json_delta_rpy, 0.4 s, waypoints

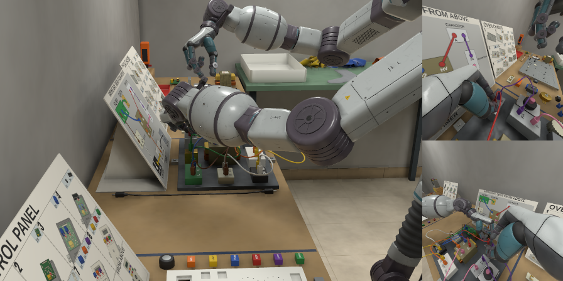R 602 -449 252, -24 52 -82, 90 43 0, 12, tips 21 36 153, 23 81 155, 9 55 92. L 662 -345 84, -43 -51 -74, -77 64 0, 0, tips 22 -45 153, 25 -71 155, 9 -56 79. Base. Camera 658 1147 582, -4 -94 -34, -100 5 0

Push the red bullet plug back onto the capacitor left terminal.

{"right": {"position": {"x": 0.9, "y": -0.6, "z": 0.1}, "thumb": {"thumb_x": -0.1, "thumb_y": 0.2, "thumb_z": 0.0}, "index": {"index_x": -0.1, "index_y": -0.3, "index_z": -0.1}, "middle": {"middle_x": -0.1, "middle_y": 0.0, "middle_z": 0.1}}, "left": {"position": {"x": 0.1, "y": 0.3, "z": -0.7}, "rotation": {"roll": 0.2, "pitch": 0.0, "yaw": 0.0}, "thumb": {"thumb_x": 0.9, "thumb_y": -15.9, "thumb_z": -5.6}, "index": {"index_x": 2.2, "index_y": 15.2, "index_z": -5.4}, "middle": {"middle_x": 0.0, "middle_y": 0.8, "middle_z": 0.5}}, "base": {"forward": 0.1, "left": 0.1, "turn_left": 0.0}}
